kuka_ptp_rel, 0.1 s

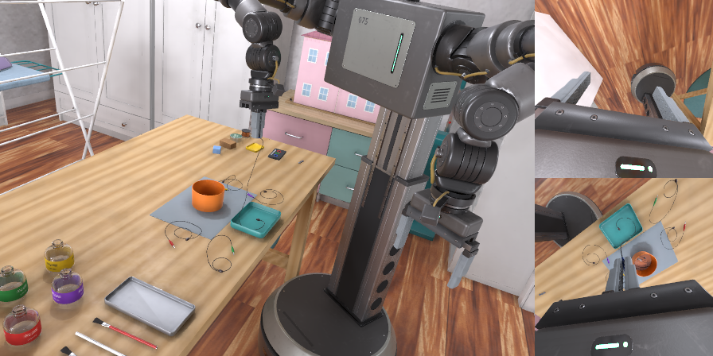R joints 103 22 -115 130 -57 -10 -89, 406 -113 261, 8 18 -98, 97 20 11, 5. L joints -49 124 17 115 -48 6 137, 413 478 251, 0 0 -100, 0 -100 0, 110. Torso joints 861. Base. Camera 1038 775 693, -55 -70 -46, -82 55 13

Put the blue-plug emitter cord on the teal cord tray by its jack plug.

R: PTP_REL {A1 -0.48, A2 -0.77, A3 -0.28, A4 0.07, A5 -0.32, A6 -0.33, A7 1.27}
R: GRIP(0.2)
L: PTP_REL {A1 0.05, A2 -0.01, A3 -0.01, A4 0.08, A5 -0.03, A6 -0.04, A7 0.05}
